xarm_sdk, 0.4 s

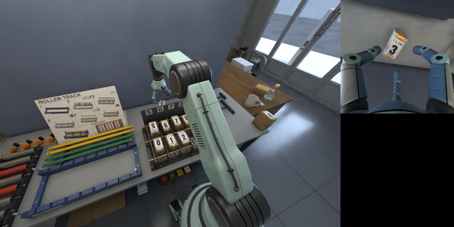R 610 -80 1015, -2 0 -100, 51 86 -1, 79, tips 0 -48 147, 41 24 147, -41 24 147. Base. Head -30 47. Camera 42 170 1528, 58 -34 -74, -51 -86 0
arm.set_servo_cartesian([610.1, -80.1, 1015.3, -179.5, -0.9, 149.5])
arm.set_gripper_position(471)
arm.move_thumb(0.0, -47.7, 146.8)
arm.move_index(40.7, 23.5, 147.1)
arm.move_middle(-41.0, 23.8, 146.6)
base.move(0.0, 0.0, 0.0)
head.move(-30.4, 47.4)

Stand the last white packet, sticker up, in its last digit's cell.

arm.set_servo_cartesian([611.7, -79.8, 999.3, -180.0, -0.4, 149.0])
arm.set_gripper_position(474)
arm.move_thumb(0.0, -48.3, 146.7)
arm.move_index(41.1, 23.6, 147.1)
arm.move_middle(-41.2, 23.5, 146.7)
base.move(0.0, 0.1, 0.0)
head.move(-30.4, 47.3)
